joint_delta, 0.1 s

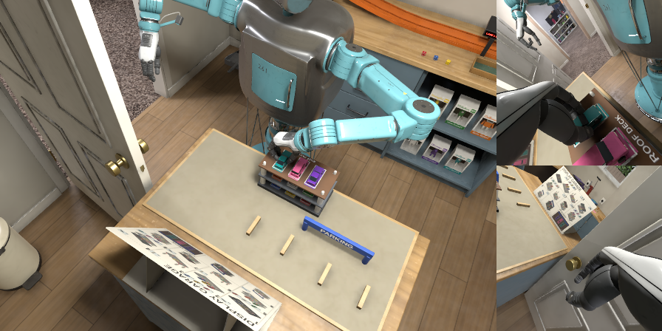R joints 126 67 -93 119 93 -71 29, 472 -250 1111, 0 0 -100, 90 43 0, 10, tips 15 29 124, 15 65 125, 7 43 74. L joints 111 71 -98 114 122 -65 -49, 415 240 1005, 0 0 -100, -6 100 0, 22, tips 16 -27 125, 21 -65 125, 4 -64 125. Torso joints 269. Base. Camera 1044 565 1910, -48 -35 -81, -62 79 2

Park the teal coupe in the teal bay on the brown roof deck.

R500500500500500500500501t500500500i501500500m500500500 L497500499500498503499485t500493498i500503499m500503499
